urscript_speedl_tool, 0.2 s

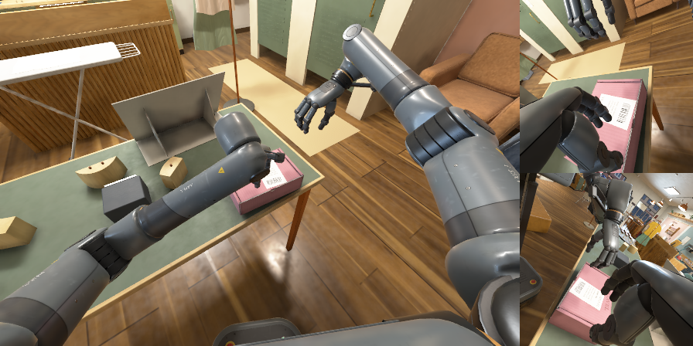R 169 395 534, -13 98 -12, -91 -17 -38, 47, tips 17 15 124, 26 78 125, 6 79 125, -15 79 121. L 2 459 385, 1 99 -14, -28 -13 -95, 48, tips 17 -15 123, 26 -79 125, 6 -80 125, -15 -79 121. Base. Head -7 49. Camera 620, 0 76 65, 100 0 0

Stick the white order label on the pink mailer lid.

speedl(in_tool([0.000, 0.000, 0.000, 0.00, 0.00, 0.00]), a=5) # right
rq_move(128) # right
set_thumb([0.000, 0.000, 0.000]) # right
set_index([0.000, 0.000, 0.000]) # right
set_middle([0.000, 0.000, 0.000]) # right
set_ring([0.000, 0.000, 0.000]) # right
speedl(in_tool([-0.099, 0.128, -0.114, 0.00, 0.00, 0.00]), a=5) # left
rq_move(129) # left
set_thumb([0.000, 0.000, 0.000]) # left
set_index([0.000, 0.000, 0.000]) # left
set_middle([0.000, 0.005, -0.001]) # left
set_ring([0.000, 0.000, 0.000]) # left
set_base([0.000, 0.000, 0.00])
set_head([0.00, 0.00])
